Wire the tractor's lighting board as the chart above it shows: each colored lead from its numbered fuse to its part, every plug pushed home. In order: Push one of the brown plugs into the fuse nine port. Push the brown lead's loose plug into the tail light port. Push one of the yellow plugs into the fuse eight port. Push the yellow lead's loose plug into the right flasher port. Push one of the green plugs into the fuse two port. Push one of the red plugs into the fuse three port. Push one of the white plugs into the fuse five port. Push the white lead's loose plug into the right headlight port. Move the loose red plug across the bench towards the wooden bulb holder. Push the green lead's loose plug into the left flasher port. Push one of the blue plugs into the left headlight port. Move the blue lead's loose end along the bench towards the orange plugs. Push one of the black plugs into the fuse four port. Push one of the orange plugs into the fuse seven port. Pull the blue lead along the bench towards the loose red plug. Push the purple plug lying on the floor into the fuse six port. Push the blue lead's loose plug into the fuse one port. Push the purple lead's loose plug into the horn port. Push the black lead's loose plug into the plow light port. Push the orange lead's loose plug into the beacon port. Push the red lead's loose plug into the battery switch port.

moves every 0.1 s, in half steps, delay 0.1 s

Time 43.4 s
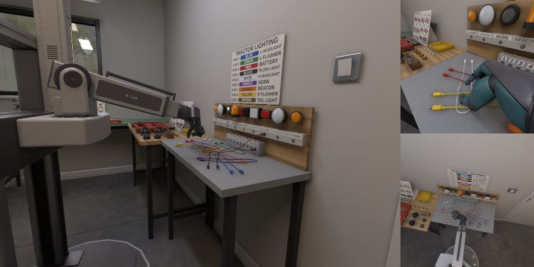C509 R484555553455578543562493578010t515527621i515568623m507536587r492531578l482532570e472514496

R462522530502462501500
R468520524500466500500
R475520519499470502500
R484518513499476502500
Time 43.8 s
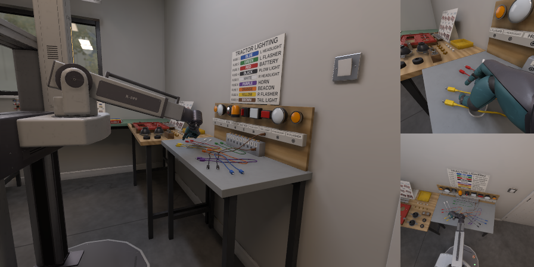C509 R477559558446578532543492590010t515527621i515568623m507536587r492531578l482532570e474517501

R490516508500486500500
R495512504500492500500
R497506501
hold
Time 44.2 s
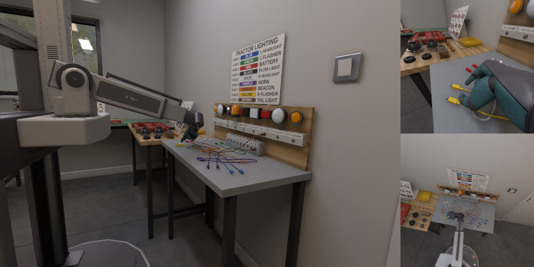C509 R474562559443578526533493594010t515527621i515568623m507536587r492531578l482532570e477520506

hold
hold
R491502513
R479506527502498501500t500501500i500501500
R477514530t500504500i500498500
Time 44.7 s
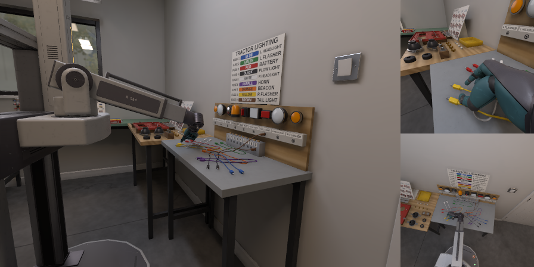C509 R473563560443578526533493594010t515527621i515568623m507536587r492531578l482532570e476521506

R480522525501498498500
R487528515501498498500t500504501
R494528508t500503501i500497500
R501518503t500504500
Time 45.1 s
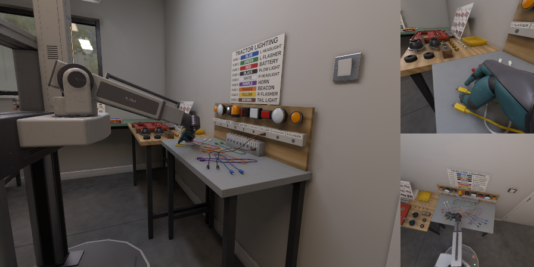C509 R468568566443578526532492595005t515532622i515566623m507536587r492531578l482532570e473526512

Rt500505500i500497500
R501502498t500505500i501496500
R501502498i501495499
Rt500503500i501495499
